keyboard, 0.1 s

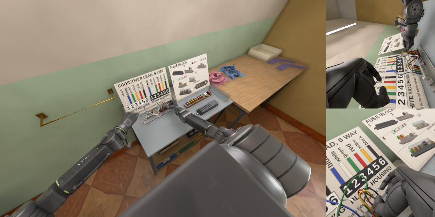R 23 633 571, -91 28 30, 31 0 95, 6, tips 14 26 90, 15 53 92, 5 36 62, -8 34 55, -18 34 49. L -177 527 373, -17 63 76, -66 50 -56, 6, tips 15 -26 90, 15 -53 92, 5 -37 62, -8 -34 56, -18 -33 49. Base. Head -34 50. Camera 700, 0 77 64, 100 0 0

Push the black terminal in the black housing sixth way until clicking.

R> d9 r6 s2 q2 l1
